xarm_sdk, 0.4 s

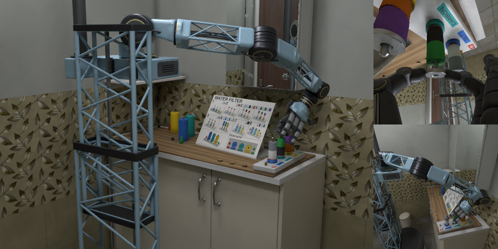R 602 -398 1015, -47 45 -76, -73 -68 5, 33, tips 0 -30 158, 30 100 175, 0 26 161, -30 95 176. Base. Camera -1356 -1179 1493, 81 54 -20, 56 -83 0
arm.set_servo_cartesian([602.1, -398.4, 1015.4, 176.0, 40.3, -49.5])
arm.set_gripper_position(182)
arm.move_thumb(0.0, -29.7, 157.8)
arm.move_index(30.3, 99.8, 174.7)
arm.move_middle(0.0, 26.2, 160.6)
arm.move_ring(-30.3, 95.3, 175.8)
base.move(0.0, 0.0, 0.0)

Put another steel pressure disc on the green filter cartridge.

arm.set_servo_cartesian([601.6, -399.4, 997.0, 176.0, 40.2, -49.5])
arm.set_gripper_position(98)
arm.move_thumb(0.0, -25.3, 155.9)
arm.move_index(30.3, 99.7, 174.8)
arm.move_middle(0.0, 18.3, 157.5)
arm.move_ring(-30.3, 95.0, 175.8)
